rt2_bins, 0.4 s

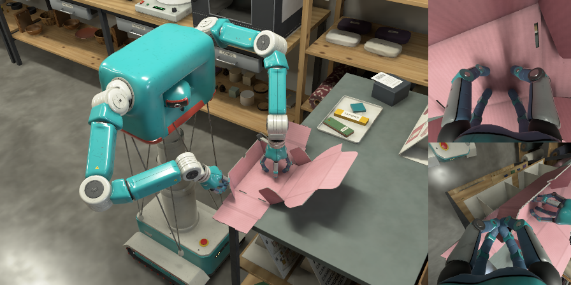R 405 -163 61, 18 59 -79, 84 32 43, 0, tips 0 -7 122, 9 0 123, 0 5 120, -8 0 123. L 495 41 16, 1 -1 -100, -50 86 -1, 49, tips 0 33 124, 31 0 124, 0 -29 123, -31 0 124. Base. Camera 1094 -1046 1206, -48 59 -65, 80 59 -6

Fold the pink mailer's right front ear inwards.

0 137 160 134 78 142 151 255 128 128 128 128 128 128 128 128 128 128 128 128 128 128 128 128 128 128 157 128 125 127 127 128 127 128 128 128 130 128 127 128 128 128
